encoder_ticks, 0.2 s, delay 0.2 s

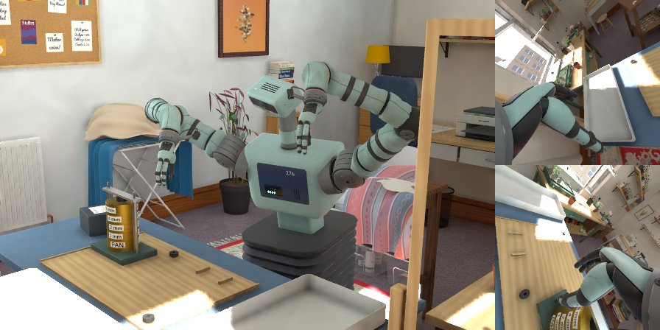R joints 147 94 -108 125 118 -73 63, 473 -217 1080, 1 -1 -100, 95 32 1, 55, tips 13 5 104, 17 73 106, 3 73 105. L joints 153 83 -88 106 146 -127 112, 449 237 1233, 0 0 -100, -96 -27 0, 81, tips 13 10 103, 18 -89 104, 3 -90 105. Torso joints 154. Base. Camera 1831 925 1557, -82 -52 -24, -53 85 1
3724,3115,824,3474,3387,1217,2766,55,13,5,104,17,73,106,3,73,105,3793,2993,1042,3255,3707,608,3325,81,13,10,103,18,-89,104,3,-90,105,154,0,0,2048

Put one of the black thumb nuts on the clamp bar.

3599,3121,805,3520,3310,1424,2526,55,13,5,104,17,73,106,3,73,105,3788,2994,1043,3258,3703,612,3324,81,13,10,103,18,-89,104,3,-90,105,155,0,0,2048
